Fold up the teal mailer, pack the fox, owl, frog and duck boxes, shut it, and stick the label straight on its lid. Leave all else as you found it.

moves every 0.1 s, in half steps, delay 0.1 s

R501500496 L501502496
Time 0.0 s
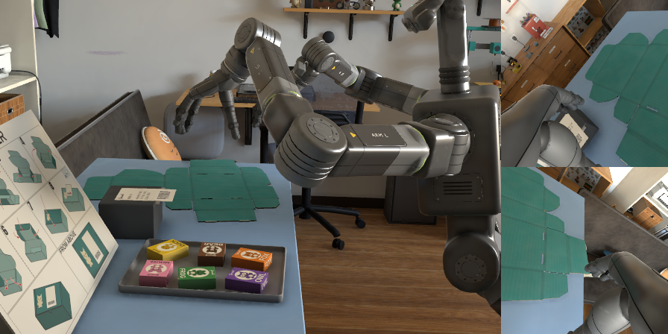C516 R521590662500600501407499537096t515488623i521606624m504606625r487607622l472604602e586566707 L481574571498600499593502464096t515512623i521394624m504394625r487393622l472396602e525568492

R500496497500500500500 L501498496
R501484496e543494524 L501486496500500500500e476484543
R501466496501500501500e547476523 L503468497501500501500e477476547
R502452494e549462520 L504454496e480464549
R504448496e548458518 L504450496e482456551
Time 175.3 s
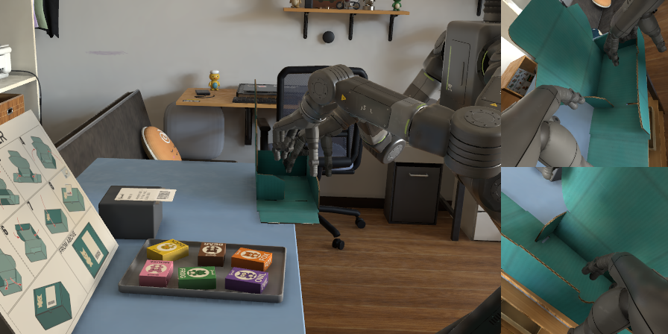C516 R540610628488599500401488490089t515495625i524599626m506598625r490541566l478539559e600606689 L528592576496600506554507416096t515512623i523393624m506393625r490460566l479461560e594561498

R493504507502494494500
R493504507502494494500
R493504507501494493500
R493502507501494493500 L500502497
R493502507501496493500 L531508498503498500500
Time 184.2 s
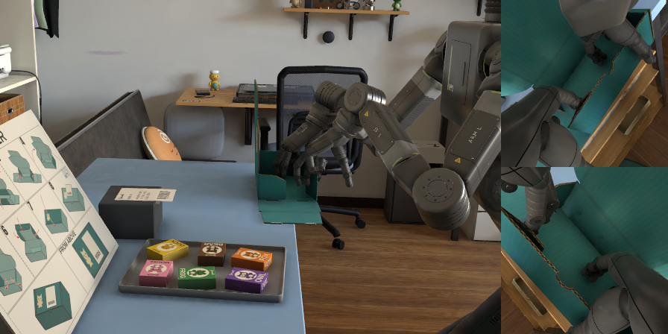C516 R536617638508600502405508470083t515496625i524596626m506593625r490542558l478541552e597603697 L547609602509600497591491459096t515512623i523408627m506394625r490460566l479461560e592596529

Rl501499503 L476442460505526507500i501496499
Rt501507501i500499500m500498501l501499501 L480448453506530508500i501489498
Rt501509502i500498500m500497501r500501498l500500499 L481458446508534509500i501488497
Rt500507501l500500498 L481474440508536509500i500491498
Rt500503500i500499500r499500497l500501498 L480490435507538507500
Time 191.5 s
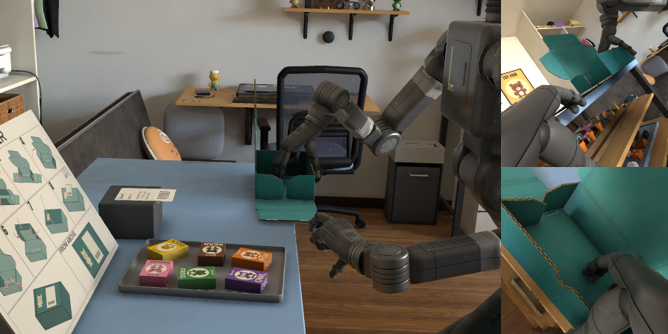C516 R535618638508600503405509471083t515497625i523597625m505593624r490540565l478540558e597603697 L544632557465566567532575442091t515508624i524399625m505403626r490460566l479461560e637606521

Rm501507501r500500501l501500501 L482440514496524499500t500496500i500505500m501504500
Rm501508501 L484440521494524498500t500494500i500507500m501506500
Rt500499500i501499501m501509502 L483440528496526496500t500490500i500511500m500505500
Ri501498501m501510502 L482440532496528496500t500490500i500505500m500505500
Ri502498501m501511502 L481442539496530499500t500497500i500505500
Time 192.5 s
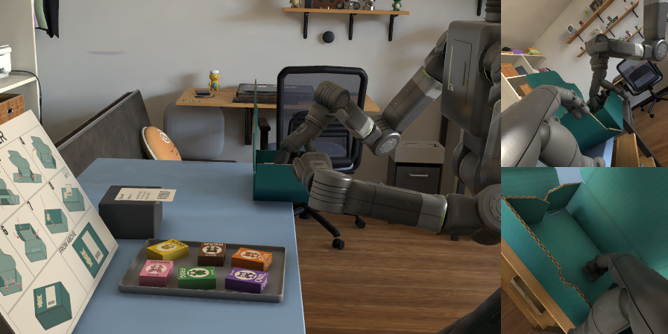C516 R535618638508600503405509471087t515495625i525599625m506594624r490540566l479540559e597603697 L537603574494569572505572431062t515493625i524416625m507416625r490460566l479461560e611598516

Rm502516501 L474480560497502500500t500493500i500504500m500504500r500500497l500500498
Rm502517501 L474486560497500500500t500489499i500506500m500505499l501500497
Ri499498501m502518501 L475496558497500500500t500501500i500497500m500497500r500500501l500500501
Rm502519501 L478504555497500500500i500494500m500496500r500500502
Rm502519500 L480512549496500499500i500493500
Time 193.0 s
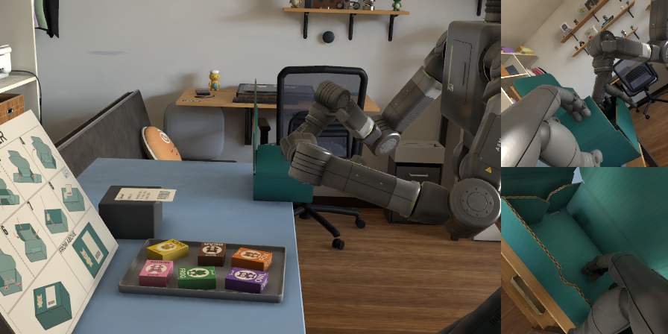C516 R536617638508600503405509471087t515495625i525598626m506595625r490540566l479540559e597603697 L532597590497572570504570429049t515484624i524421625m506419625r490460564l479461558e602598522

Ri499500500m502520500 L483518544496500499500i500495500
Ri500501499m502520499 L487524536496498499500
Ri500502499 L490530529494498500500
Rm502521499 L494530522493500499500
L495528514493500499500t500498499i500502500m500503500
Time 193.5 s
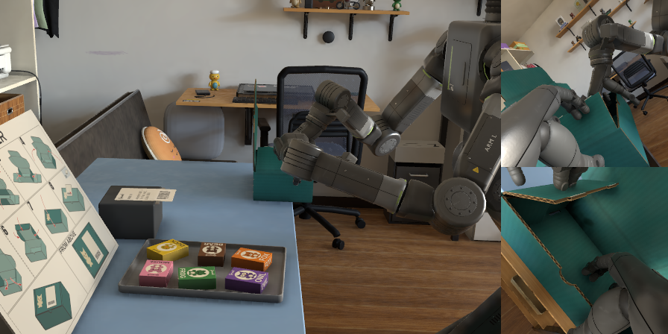C516 R536617638508600504405509471087t515495625i524598626m506595625r490540566l479540559e597603697 L530601600497574567504567426060t515490625i524414625m506416625r490460566l478461560e598599528

Rm502522498 L494518510489500498500t500496500i500505500m500504501
L495506509483500498500
Rm503523498 L495504506474500499500i500501500m500500501
L495508506470498498500t500494500i500502500m500502500r500500499l501500499
L495510506467500498500t500489499i500505500m500504499r500500497l501500497
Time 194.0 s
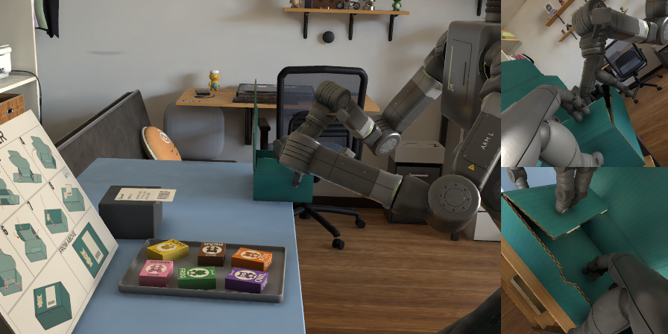C516 R536617638508600504405509471087t515495625i524599625m506596625r490540566l479540559e597603697 L530604603497582557504557418053t515487625i524418625m506419625r490460566l478461560e596598528

Rm503523497 L495510506467500498500t500488498i500506500m500506499
Rm503524497 L495512506467500498500t500505500i500501500m500499500r500500501l500500501
L493512507469500496500t500503500i500502500m500499500
L495510509469500496500t500502500i500505500
Rm501508500 L496510507470500498500i500501500
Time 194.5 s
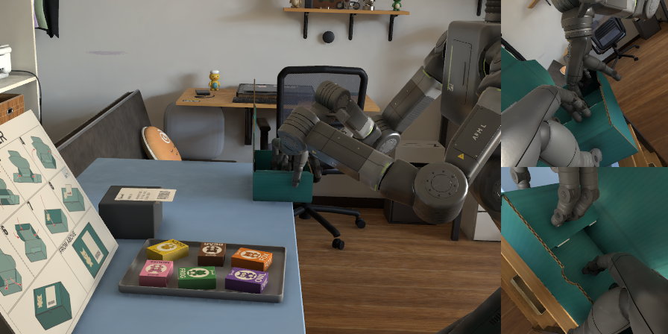C516 R536618638508600503405509471095t515495625i524599625m508610623r490540566l479540559e597603697 L529607604499595532505532405048t515484624i524422625m506420625r490460565l479461559e589592527

Rm500499501 L496510504474500499500t500495500i500501500m500503500
Ri500498501m499494503 L497510500482500500500t500492500i500501500r500499498l500500498
Rm499489503 L497510497486500498500i500503500m500504500r500500497
Rm498485503 L497510495487500499500t500493499i500504500m500504500r500500497l501500497
Ri501498500m498482503 L496510496487500499500i500505499m500505499r500500497
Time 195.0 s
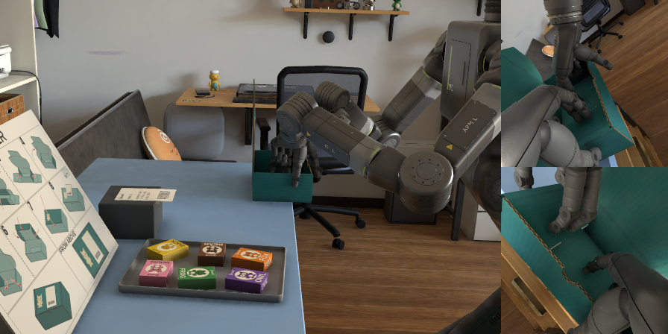C516 R535618638508600502405508471096t515495625i523599625m508618623r490540566l479540559e597603697 L529609605500599512506512401042t515480624i524424625m506421625r490460564l478461558e583588528

Rm498481503 L497508495487500499500t500495499i499505499m500505499l501499498
Rm498480503 L497508495486500498500i499505499m500505499r500499498
Rm499479502 L498506493486500498500l500499499
Ri501500500m499478502 L497506492487500499500t500497500
Rm499479502 L497506492489500498500t500497500i500504500m500504500
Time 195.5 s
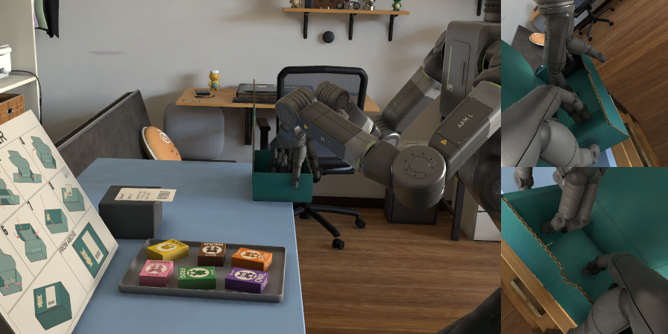C516 R535618638507600502405508470093t515495625i523597625m507607623r490540566l479540559e597603697 L529610604500600500506500400035t515476624i523427625m506424625r490459561l479460555e581585530

Rm499482502 L497504492489500498500t500497500i500503500m500503500
Rm499484502 L498504490487500499500t500497500i500504500m500504500
Ri501501500 L498502490t500497499
Rm500489502 L498502490t500497499i500505499m500504499
Rm500491502 L497502492499500499500i500505499m500504499
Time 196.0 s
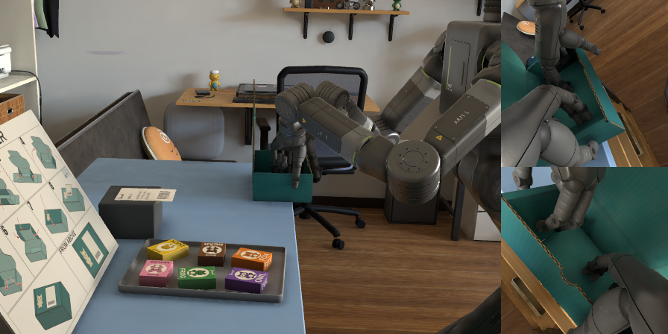C516 R535618638508600503405508470086t515495625i524598625m506594624r490540566l479540559e597603697 L529610602501600490506490401029t515472623i524428625m507426625r490459561l479460555e579584530

Rm500494503
Rm500495503
Rm500496503
Rm500498502 L497502495
Ri499500500m500499503 Lt500499500
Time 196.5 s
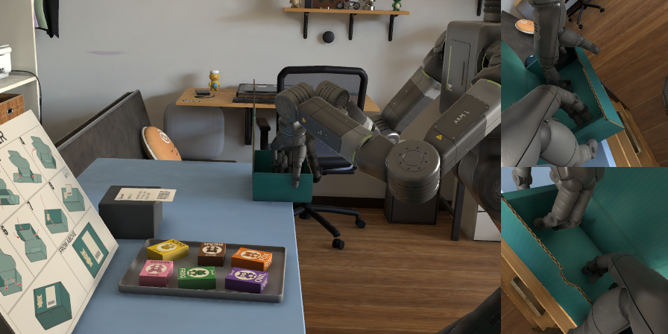C516 R535617638508600503405508471086t515495625i525598625m506592625r490540566l479540559e597603697 L529610602501599490506490401026t515470623i524429625m507427625r490459561l479460555e578583530

Rm500500503 Lm499503499
R497502497500500500500m500501503 L497502497
Rm501502502
Rm501504501 Li499504500m500503500
Rm500505499 Lt500497500l500500499
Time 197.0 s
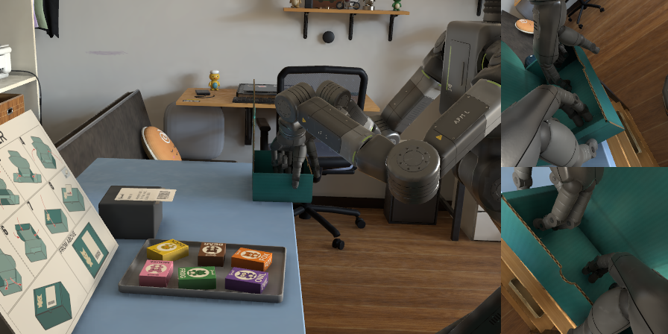C516 R535617638506600503405506470086t515495625i524598625m506593627r490540566l479540559e597603697 L529610602501599489506489401025t515470623i524431625m506429624r490459561l479460555e578583530

Rm500506499 Lt500496500i500504500m500503500r500499499
Rm500506499 Lt500495499i500504499r500499498
R501514499502500491500m500506499 Lt500494499i500505499m500504499l500500499
R506526500503500484500m500506499 Lt501492498i499506499m500505499l500499499
R507530501503500484500 L496502496t501492498m500505499r500499498l500499498
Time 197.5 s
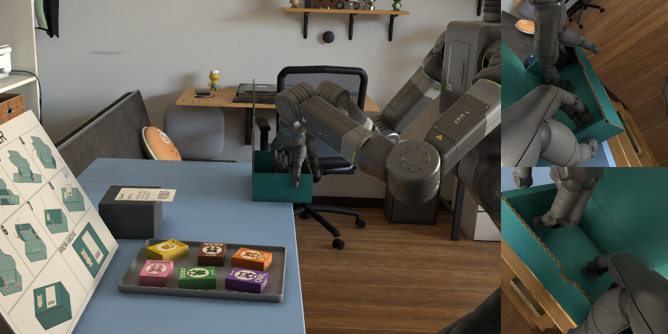C516 R535617638508600503405508471088t515495625i524598625m506597625r490540566l479540559e597603697 L529610601501599490506490401023t515469623i524432625m506430625r490458559l478460554e579583530

Lt501490498i499506499m500505499
Rm501504502 Li500506499m500505499
Lt501491498r499500499l500500499
Lt501490497i500506499m500505499
Ri500498501 Li499506499
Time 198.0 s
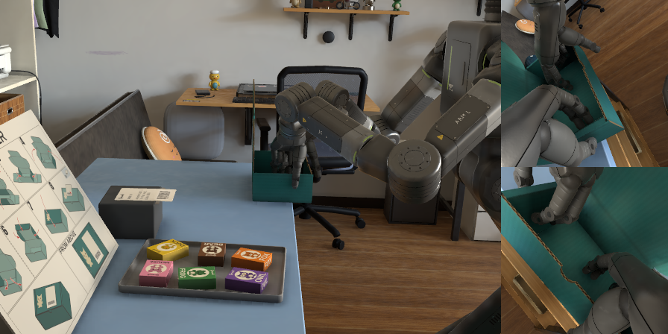C516 R535618638509600503405510471090t515495625i524600625m506599624r490540566l479540559e597603697 L529610601501599490506490401017t515467624i524435625m506434625r490457557l478459552e578583530

Rm501504503 Lt501489497r500499499
L497502497t502483494i499509498m500507498r500500501l501500501
L497504495t502481493i499509497
Ri500498500 L497504492507500501500t502480493i499510497m499508497r500501502l501500502
Rm501505503 L497504492516500500500t502479492i498511496m499509496
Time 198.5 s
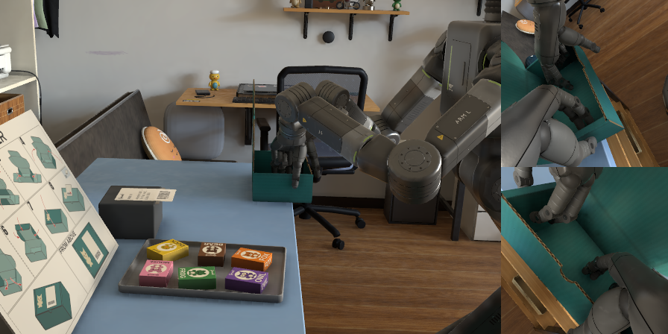C516 R535617638509600503405509471089t515495625i524599626m506598624r490540566l479540559e597603697 L529610601501599490506490401015t516466623i524436626m507435625r490457557l478459552e579583530

L497504492521500500500i498512496m499510496
Rm501505503 L497504492523500501500t503478491i498513496m500511496
Ri500501500 L495502493524500503500
L495502493526500501500t503478490i498514495m500512495
L497504495526500501500
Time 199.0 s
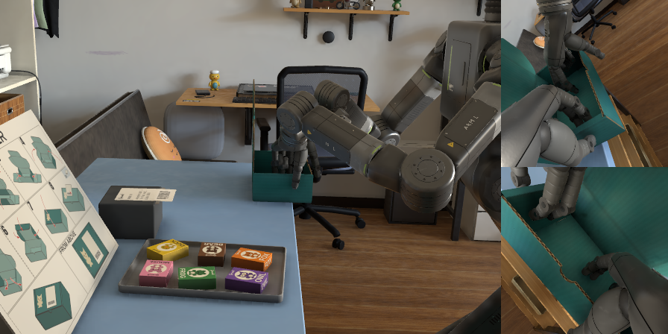C516 R535617638509600503405509471088t515495625i524597626m506598625r490540566l479540559e597603697 L530610600499600507506507400012t515463623i523436626m507435625r490458559l478459553e584587526

L496504496526500501500t503476490i498515495m499513495r500500499l500500499
L496504496518500500500
Rm501506502 Lt503475489i498516494m499514494
hold
Lt504474488i498518494m499516493r500499499
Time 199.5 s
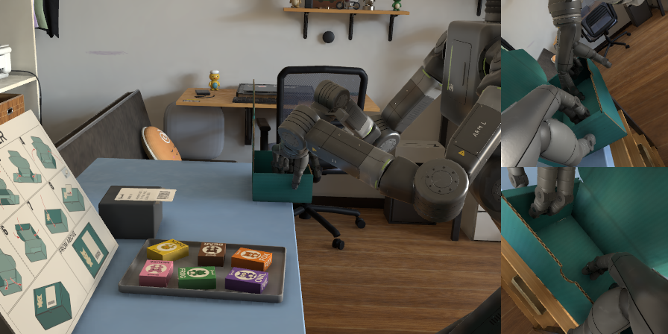C516 R535617638508600503405509471089t515495625i524598626m506598625r490540566l479540559e597603697 L530610600498597524506524403011t515462622i523436626m507435625r490458558l478459552e589590524

hold
L497502500506502500500t504472486i497518493m498517492
L497502497518502500500
L497500497528500501500t505470485i497519492m499517491r500500499l500500499
L494498498523500501500
Rm502507502 L494498500
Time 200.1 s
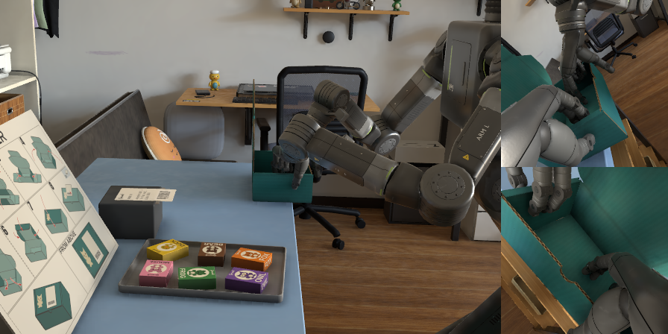C516 R535617638508600503405509471089t515495625i524598626m506598625r490540566l479540559e597603697 L530610599498594535505535407009t515461622i523438625m506437625r490457557l478459552e592592524

hold
Lt504472485i498513495m499512494
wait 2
L495500506490494499500t504475488i499512495m499511495
L493502507477488496500t503481491i500509496m499508496r500499499
Rm501508502 L495504509470486495500t503485494i500507498m500506497
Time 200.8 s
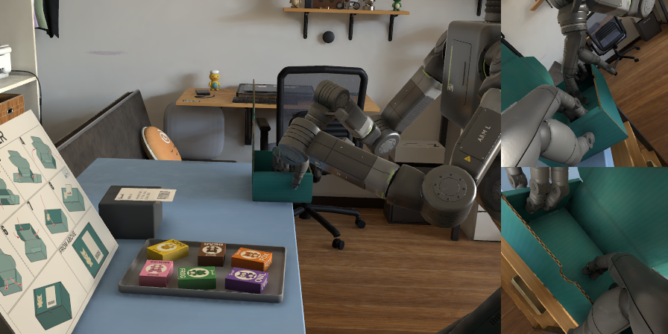C516 R535617638508600503405509471089t515495625i524598626m506598625r490540566l479540559e597603697 L530610599498594535506535406004t515460622i523441624m506440624r490457556l478459551e592593524

Rm501508501 L495506509468486493500t502487495i499504498m500505497
L493510507468486493500t502489496i499503499m500504498
L493512507467484495500t502490496i499502499m499503498
L493514507467484495500t502491497i500501500m499503499
L493516507470486495500t502491497m500502499
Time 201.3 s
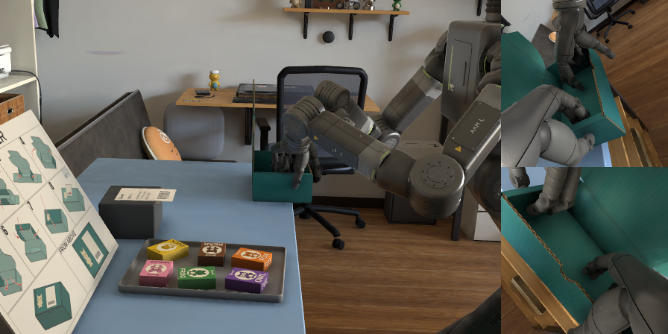C516 R536617638509600503405509471089t515495625i524598626m506599625r490540566l479540559e597603697 L529611600499600508519508402005t515461622i523442624m506440623r490457556l478459551e586588525

L495520503480492496500t502492498i501500500m500502500
L494522500491496498500t503490497i500499500
L497522497i499502499m500501500
L496526496
Rm501506502 L497532495
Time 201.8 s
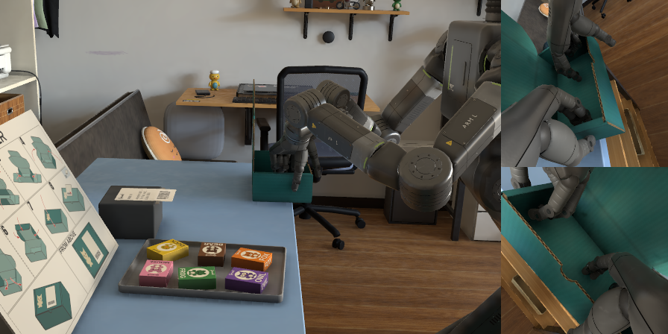C516 R536617638509600503405509471089t515495625i524598626m506599625r490540566l479540559e597603697 L529612600500600494525494403007t515463623i523442624m506439623r490456555l478459551e583586527

L497536495t501491497i500501500m500502499
L497540495l501499500
L498542493
Lm500501500
Rm501505502 L499542492
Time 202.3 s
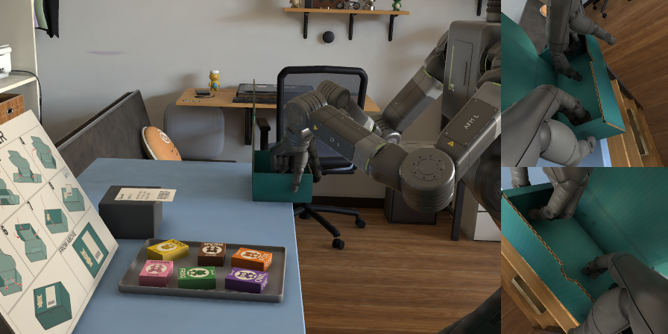C516 R536617638508600503405509471089t515495625i524598626m506600625r490540566l479540559e597603697 L529613600498600494525495403007t515464623i523444623m506440623r490457554l478458551e583587527

hold
Rm501505502
Rm501504502
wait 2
R491520498 L499528489508510491500t502482494i499503499m500504499r500500503
R479510497503498484500 L499518489518524492500t503477491i499506498m500507497
R470500495 L498506490522530493500r499500502
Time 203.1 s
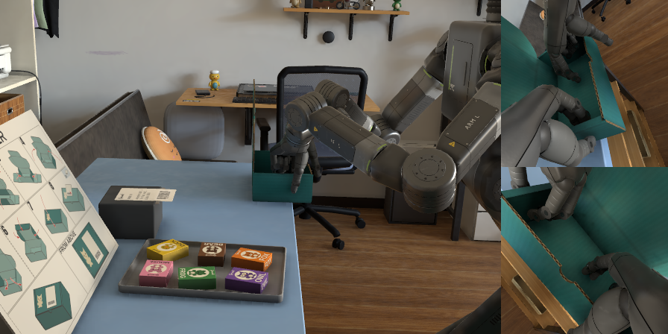C516 R535617638510599504405510471088t515495625i524598626m507596626r490540566l479540559e596602696 L529613600497600498520498402006t515463623i522444623m506441623r490456554l478458551e584587526

R469492496 L497498495522528496500t503477490i499509497m499509496
R476494497m500510500 L493496496515520498500i499511496
R484496497m500507499 L490496496507510498500t501479491i498513495m499510496
R487500497m499500499 L484496497501504499500m500509496
R484500497500502500500m499498499 L480500498i498514494
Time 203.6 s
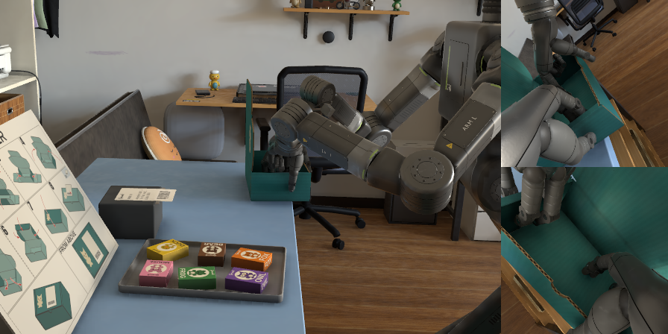C516 R529615638515599505406516470092t515495625i524598626m507604627r490540566l479540559e591599694 L527612600499599511502511401004t517460622i523442625m506442624r489457556l478458551e584587526

R481500497500504500500t500501499m499495499 L477502499500504500500
R483502498m500496499 L480502498
R486502498500502500500t499501499 L483502498
R490502499500502500500 L489504498
R494502498 L494502498
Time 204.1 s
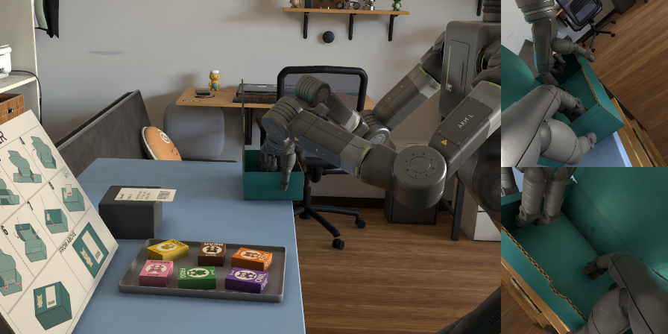C516 R526615638515599504405515472088t515496624i524598626m506599625r490540566l479540559e589598692 L523612600500599510500510401004t517461623i524442625m507442624r489457556l478458551e581585529

Rt500499501 L497502497500502500500
hold
Lt499479491
hold
Rt501502500 B502503500
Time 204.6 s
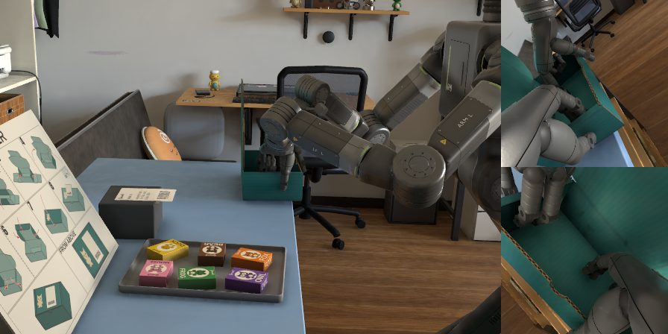C516 R525615638515599504405515473090t515494624i524598626m506599625r490540566l479540559e589598692 L523612600500599510500510401004t517461623i524442625m507442624r489457556l478458551e581585529

B506514500
B512528500
B517541500
B521549499
B524553497
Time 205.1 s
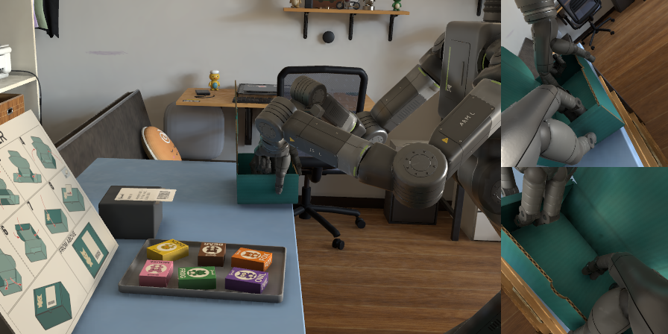C516 R520615625515599503405515472088t515495624i524598626m506599625r490540566l479540559e583598680 L517611588499600509501509400004t517461623i524442625m507442624r489457556l478458551e577585518

B524549497
Lt498479491i497514494m499508496 B519542499
B513531499
B506516500
Rt499500500
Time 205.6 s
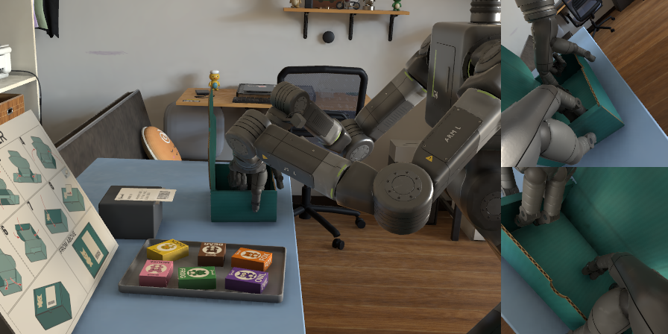C516 R509615601515599505405515473088t516495624i524598626m506599625r490540566l479540559e572598655 L506612563500599511500511401004t517461623i524442625m506442624r489457556l478458551e567586492

hold
hold
hold
hold
L499504492501500499500
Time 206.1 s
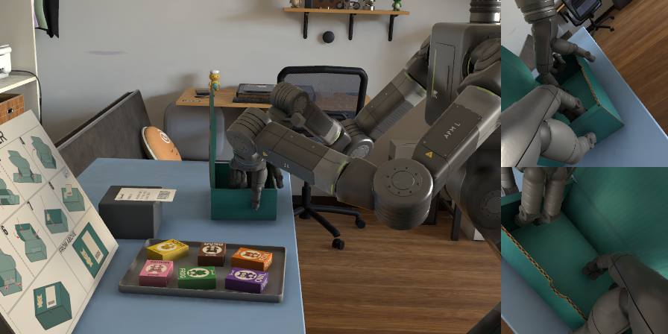C516 R509615603515599504405515473088t515495624i524598626m506599625r490540566l479540559e571598654 L506612565500599510500510401004t517461623i524442625m506442624r489457556l478458551e566585491

hold
Lt497480491i497515494
hold
hold
R507462495t500503500i500498500m500497500 L501506496503498500500
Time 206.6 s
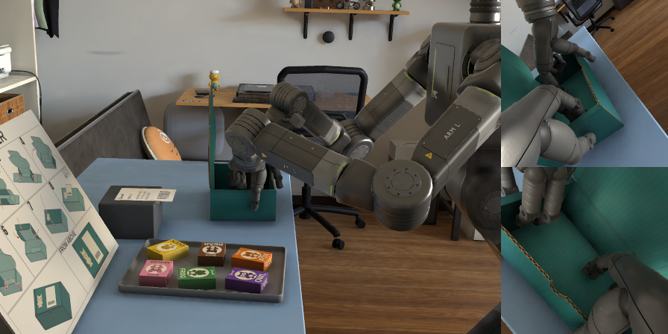C516 R509615602515599504405515473088t515495624i524598626m506599625r490540566l479540559e571598654 L506612565500599510500510401004t516461623i523442625m506442624r489457556l478458551e566585491

R511426496t500509500i500492500m500491500 L501512496504496501500
R511410499500496503500t500512500i500489500m500488500 L503516497504496501500
R509426508499492504500t500512500i500490500m500488500 L503518497506496500500
R501450523496484507500t500512500i500489500m500488500 L501522499506496500500
R492472536492476512500t500511500i500489500m500488500 L501526499504496498500
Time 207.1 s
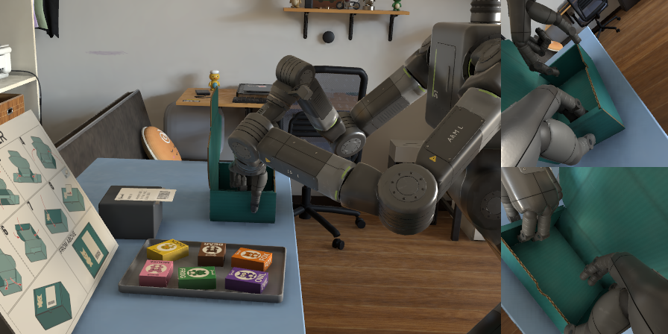C516 R511598604512599504406512469062t515508624i524586626m506585625r490540566l479540559e566593654 L506613565498599514503514401004t515461623i523443624m506442624r489456556l478458551e568587490

R486486543490468515500t500510500i500489500m500488500
R484492545488466516500t500509500m500495500 L503526497501498496500t503476490i498510496m500509496
R483494546488466516500t500502500i500494500m500495500
R483494546490466515500t500503500i500496500
R483494546490466515500m500499500
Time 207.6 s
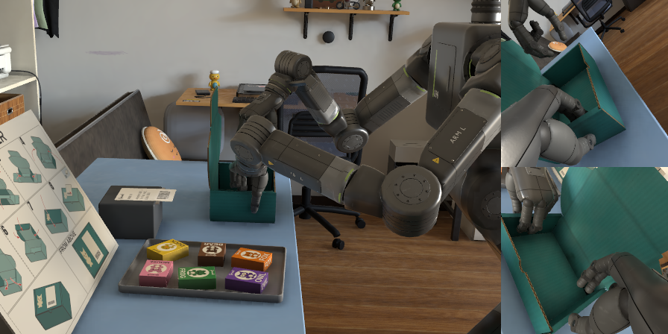C516 R507594615498600497417496444036t515520624i524572626m506572625r490540566l479540559e571593667 L506613565497599516504516401004t516462623i523444624m507442624r489456556l478458551e569588490

R482494548488466516500t501511498i500494499m500495499r500500498l500500499
R477494547485468516500t500501500i500498500m500499500r500501500l500499500
R473496548483470517500t500499500i500501500r500500501
R465496549478472516500t499497501r500500501
R459498552477474514500t500499500
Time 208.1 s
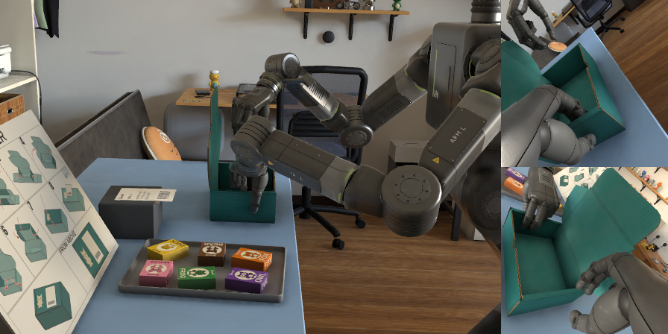C516 R502591628486597482439477425030t515524624i524569626m506569625r490540566l479539559e577592678 L506613565497599516504516401004t516462623i522444624m507442624r489456556l478458551e569588490

R455500551474474514500
R455500551474474514500
R455500551474474514500
R455500548474476514500
R450502536474480514500
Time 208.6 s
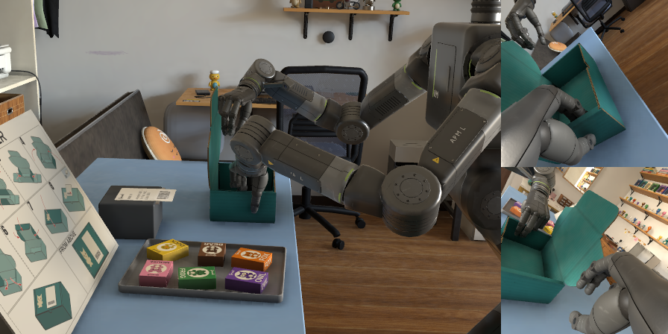C516 R491590641481588457461452421031t515524624i524570626m506570625r490540566l479539559e576590680 L506613565497599516504516401004t516462623i522443624m507442624r489456556l478458551e569588490

R444504518474486514500
R444506485478496513500
R451508456481506510500
R472508435
R494506434496504502500
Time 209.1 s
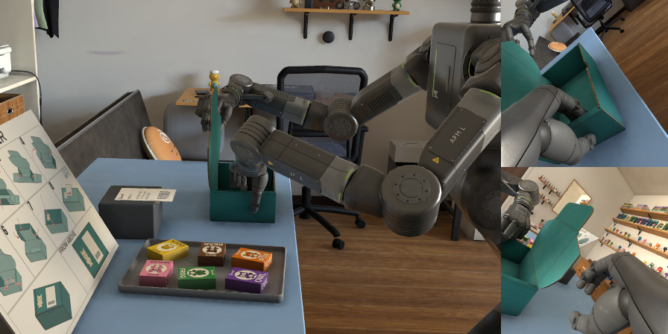C516 R477590639474574438471433431031t515524624i524570626m506570625r490540566l479539559e567586673 L506613565497599516504516401004t516462623i523443624m507442624r489456556l478458551e569588490

R518502455500500500500
R536502481503496500500
R545502494504494498500
R546502493507492498500
R544502486511492496500
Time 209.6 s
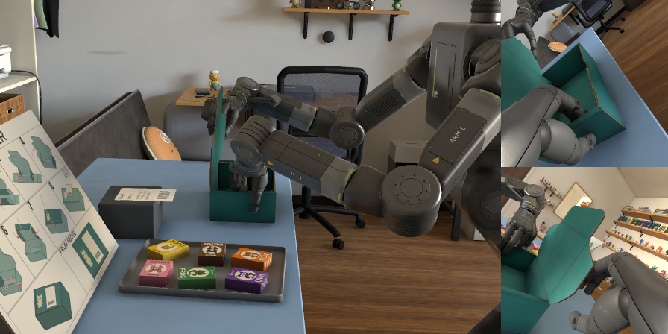C516 R484590632475575438473434430031t515524624i524570626m506570625r490540566l479539559e571591670 L506613565497599516504516401004t516462623i523443624m507442624r489456556l478458551e569588490

R541502478514492493500i500499500
R536502468517492493500
R532504461517492493500i501501500
R527504454517494493500
R520504453515496495500i502504500
